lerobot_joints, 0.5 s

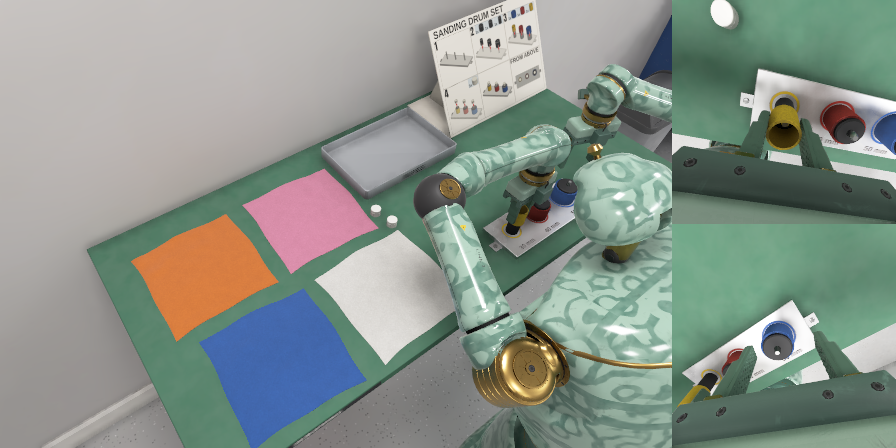R joints 139 75 -94 121 -120 134 -161, 441 -345 115, -1 1 -100, -34 -94 0, 72. L joints 132 -9 -92 89 144 -103 129, 419 -127 75, 0 -1 -100, 0 -100 1, 36. Torso joints 130. Base. Camera 27 675 958, 53 -38 -76, -58 -82 0
{"right_j1.pos": 139.1, "right_j2.pos": 74.7, "right_j3.pos": -94.5, "right_j4.pos": 121.4, "right_j5.pos": -120.2, "right_j6.pos": 134.2, "right_j7.pos": -160.6, "right_grip.pos": 66, "left_j1.pos": 132.0, "left_j2.pos": -9.2, "left_j3.pos": -91.8, "left_j4.pos": 88.7, "left_j5.pos": 143.7, "left_j6.pos": -102.6, "left_j7.pos": 128.8, "left_grip.pos": 33, "t1.pos": 129.6, "forward.pos": 0.0, "left.pos": 0.0, "turn_left.pos": 0.0}

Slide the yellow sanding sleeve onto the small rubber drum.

{"right_j1.pos": 139.0, "right_j2.pos": 74.7, "right_j3.pos": -94.5, "right_j4.pos": 121.4, "right_j5.pos": -120.2, "right_j6.pos": 134.0, "right_j7.pos": -160.5, "right_grip.pos": 66, "left_j1.pos": 128.1, "left_j2.pos": -9.3, "left_j3.pos": -92.9, "left_j4.pos": 90.2, "left_j5.pos": 139.1, "left_j6.pos": -101.2, "left_j7.pos": 129.6, "left_grip.pos": 29, "t1.pos": 130.0, "forward.pos": 0.0, "left.pos": -0.1, "turn_left.pos": 0.0}
